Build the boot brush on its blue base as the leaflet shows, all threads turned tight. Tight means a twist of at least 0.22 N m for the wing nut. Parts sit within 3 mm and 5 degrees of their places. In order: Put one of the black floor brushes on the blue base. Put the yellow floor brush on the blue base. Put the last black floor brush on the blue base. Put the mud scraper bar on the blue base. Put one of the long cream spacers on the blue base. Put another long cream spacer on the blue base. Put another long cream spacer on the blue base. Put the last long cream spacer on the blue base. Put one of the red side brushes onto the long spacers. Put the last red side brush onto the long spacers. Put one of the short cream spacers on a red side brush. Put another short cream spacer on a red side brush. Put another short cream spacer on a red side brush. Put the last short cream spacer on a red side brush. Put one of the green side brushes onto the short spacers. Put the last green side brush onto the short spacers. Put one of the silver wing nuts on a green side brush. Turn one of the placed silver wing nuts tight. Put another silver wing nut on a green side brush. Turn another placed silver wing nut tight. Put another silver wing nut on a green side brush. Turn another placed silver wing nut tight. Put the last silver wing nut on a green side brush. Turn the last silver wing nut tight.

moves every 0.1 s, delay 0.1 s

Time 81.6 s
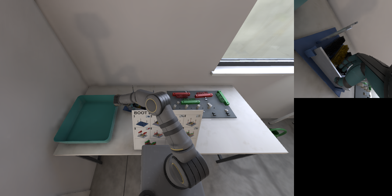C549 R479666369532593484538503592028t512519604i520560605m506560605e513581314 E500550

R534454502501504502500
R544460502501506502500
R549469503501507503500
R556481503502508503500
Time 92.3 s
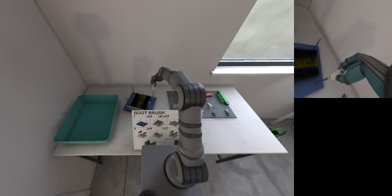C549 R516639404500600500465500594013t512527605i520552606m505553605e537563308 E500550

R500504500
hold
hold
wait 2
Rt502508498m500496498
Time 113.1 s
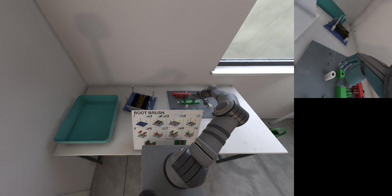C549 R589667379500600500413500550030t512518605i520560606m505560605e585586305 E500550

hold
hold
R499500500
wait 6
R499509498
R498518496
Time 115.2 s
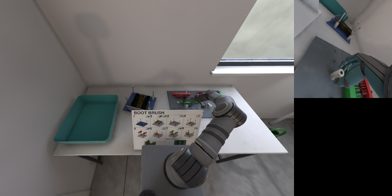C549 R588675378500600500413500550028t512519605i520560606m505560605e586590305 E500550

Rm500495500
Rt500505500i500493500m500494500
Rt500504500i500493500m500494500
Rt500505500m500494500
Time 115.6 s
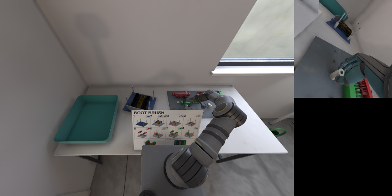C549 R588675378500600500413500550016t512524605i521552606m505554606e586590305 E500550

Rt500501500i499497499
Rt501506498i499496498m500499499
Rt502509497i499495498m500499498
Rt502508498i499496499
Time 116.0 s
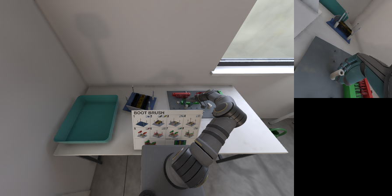C549 R588675378500600500413500550013t512525605i521551606m505551605e586590305 E500550

hold
hold
R496489500i499494498
R490480501
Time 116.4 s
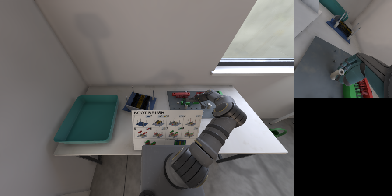C549 R588675378500600500413500550013t512525605i521551606m505551605e586590305 E500550

R475475502501502500500
R459477503500503500500
R445479503500504500500
R436480504500505500500t501507498
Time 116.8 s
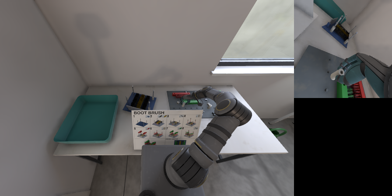C549 R577667379500600500415500552013t512525605i521551606m505551605e583582304 E500550

R433481504500505500500t501508498
R431482505500505500500t501509498i498494498m500498500
R431482505500505500500
R431482504500505500500
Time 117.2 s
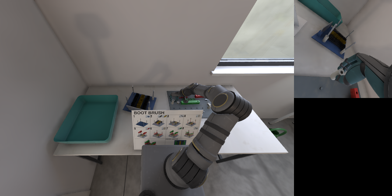C549 R553660381500600500418500558013t512526605i520551606m505551605e574571303 E500550

R431482504500505501500i499493498
R431482504500505501500t501506498i499494498m500499499
R431482505500505500500
R432482505500505500500
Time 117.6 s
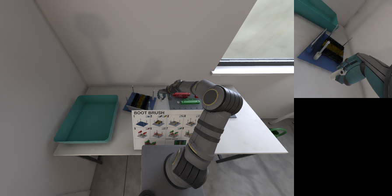C549 R527653382500600500422500563013t512525605i520551606m505551605e562564303 E500550

R432482505500506500500i499495499m500499500
R432482505500506501500
R431481504501505501500
R431482504501505500500
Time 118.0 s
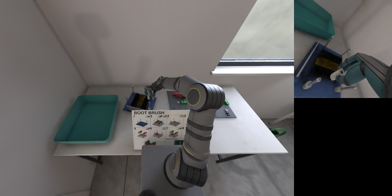C549 R501647384500600500427500569013t512525604i520551606m505551605e548561305 E500550

R432482504500505500500
R432482504500505500500
R435483504500505500500
R440487503501505500500
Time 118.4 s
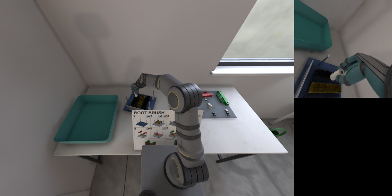C549 R476640386500600500432501573013t512525604i520551606m505551605e532562305 E500550

R452497503501504501500
R466507502501503501500
R482509501t502507498i499494497m500498499
Rt502506499i499494498m500499500
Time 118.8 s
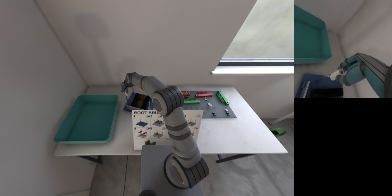C549 R459640387500600500435500576013t512525604i520551606m505551605e519567306 E500550

hold
hold
Rm500499499
hold
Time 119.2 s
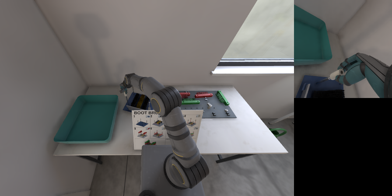C549 R458641387500600501435500576013t512525605i521551606m505551605e518568306 E500550

hold
R502499500
R503499500
hold
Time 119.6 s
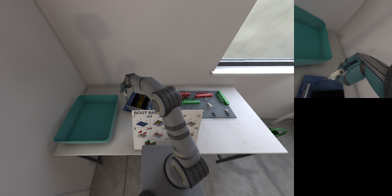C549 R458641387500600501435500576013t512525605i521551606m505551605e518568306 E500550

hold
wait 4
R501500500499500502500
R501502500500500504500
R501504500
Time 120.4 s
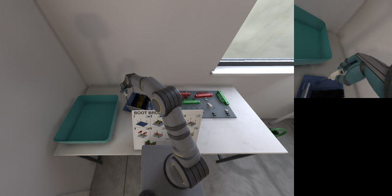C549 R458641387499600500435499576013t512525605i521551606m505551605e519567307 E500550

R502505500500500502500
R501505500
R501506500
R501505500
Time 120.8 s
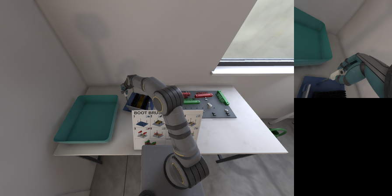C549 R458642387496600500435497576013t512525605i521551606m505551605e520568307 E500550

R501505500
hold
hold
hold
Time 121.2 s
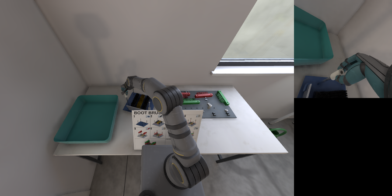C549 R458645387496600500435497576013t512525605i521551606m505551605e519568308 E500550

R502512500497500503500
R502525501494500506500
R503533502489500510500
R503533503486500514500
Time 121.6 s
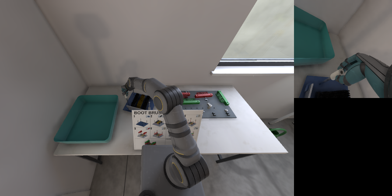C549 R459649387493600497435498576013t512525605i521551606m505551605e521570311 E500550

R504532503484500517500
R504532503484500518500t502508498i499494498
R503534502487500514500m500499500
R502537501492500509500t502509498i499493498
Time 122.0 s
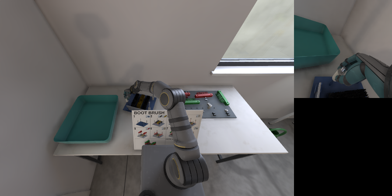C549 R459661387475594478435500576013t512525605i521551606m505551605e529582321 E500550

R501537500496500505500t501507498i499494498m500499500
R501532500
R501520500
hold
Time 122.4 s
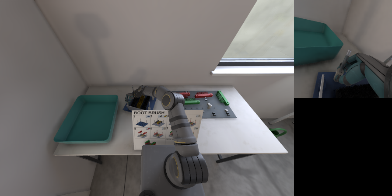C549 R459674387467590471435501576013t512525604i521551606m505551605e532595326 E500550

hold
Ri498494498
Rt501508498
Rt501506499i498495499
Rt500502500i500498500m500499500
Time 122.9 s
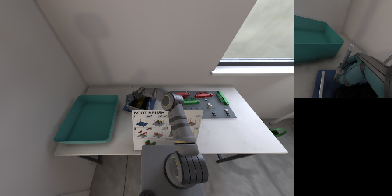C549 R459676387466590471435500576013t513525604i521551606m505551605e532596327 E500550

Rt500499500i501500500m500501500
Rt500499500i501501500m500502500
Rt500498500i500502500m500503500
Rt500498500i500502500m500503500
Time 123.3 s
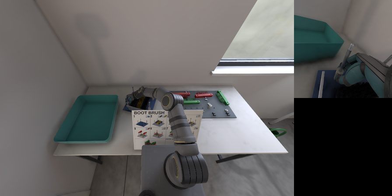C549 R459677387466590471435501576016t513524605i522553606m505552605e532596327 E500550

Rt500494500i499507499m500506500
Ri499508499m500506500
Rt500497500i499506499m500505500
hold
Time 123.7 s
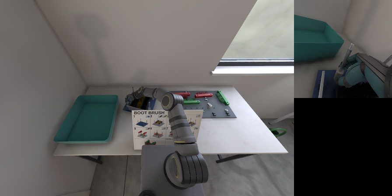C549 R459677387466590471435501576026t512519605i521558606m505558605e532596327 E500550

hold
hold
Ri500499500
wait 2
R500489500
R500476500
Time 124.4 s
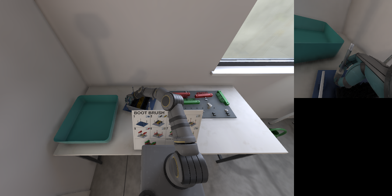C549 R459676387467590471435501576029t512518605i520560605m505560605e532596327 E500550

R501461499
R501451499
R501443500
R501440500
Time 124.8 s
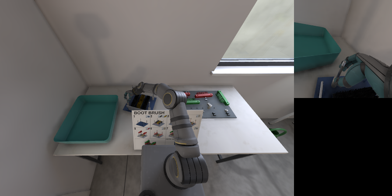C549 R459662387466590471436500576029t512518605i520560605m505560605e533588324 E500550

R504447499
R510458499500500499500
R522475499501502498500
R535488498502504498500
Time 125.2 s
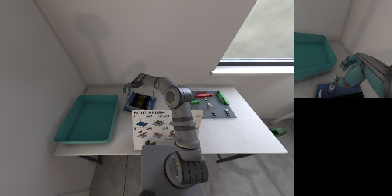C549 R461644387467590472436501577029t512518605i520560605m505560605e533577319 E500550

R550499497502505498500e524478485
R561505497502506497500
R567508497502507496500
R569509496503508496500
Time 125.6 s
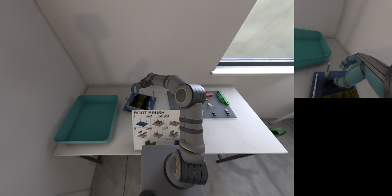C549 R483644386469592477442500582029t512518605i520560605m505560605e544568312 E500550

R569509496503508496500
R569510496502507495500
R569510496502507495500
R569509496502507495500
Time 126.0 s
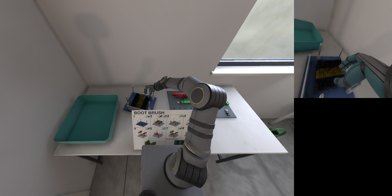C549 R505647385471594483450500587029t512518605i520560605m505560605e552564307 E500550

R569509496502507496500
R569509497502507495500
R569510497502508495500
R568510496502508495500
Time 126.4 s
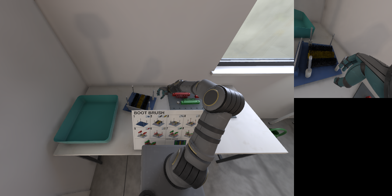C549 R531651383475596489458500591029t512518605i520560605m505560605e562563302 E500550

R568510496501508495500
R568509497501507495500
R568509497501507495500
R569510496502507495500
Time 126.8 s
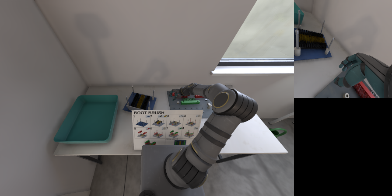C549 R556654382480598493467501595029t512518605i520560605m505560605e569564298 E500550

R569510496502508495500
R568510497501508495500
R568509497501508495500
R568510497501507495500
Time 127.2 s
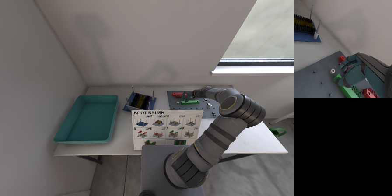C549 R582658381486599496477500597029t512518605i520560605m505560605e576568296 E500550

R568510496501507495500
R568510497501508495500
R568509497501508495500
R567509497501508495500
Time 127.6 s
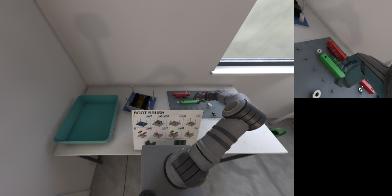C549 R608662380491600498486500599029t512518605i520560605m505560605e583575297 E500550

R566510496501507494500
R564509497500507495500
R555508498500506495500
R544506498500505496500
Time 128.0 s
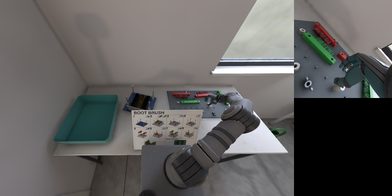C549 R634666378498600499496501600029t512518605i520560605m505560605e591589299 E500550

R526504499
R511501500
R502500500500501499500
hold
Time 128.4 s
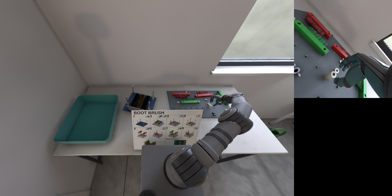C549 R641667378500600500499500600029t512518605i520560605m505560605e592594300 E500550

hold
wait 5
R499499501
R498499501
hold
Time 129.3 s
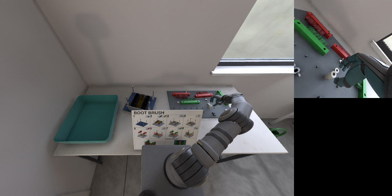C549 R641667378500600499499501600029t512518605i520560605m505560605e592594300 E500550

hold
R500500500
hold
R500502500
R498509500
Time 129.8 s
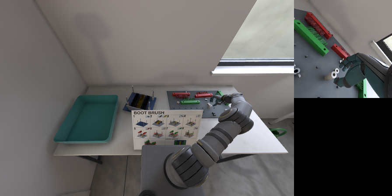C549 R641667378500600499499501600029t512518605i520560605m505560605e592594300 E500550

R497518501501500500500
R497522501
R498520500
R500512500
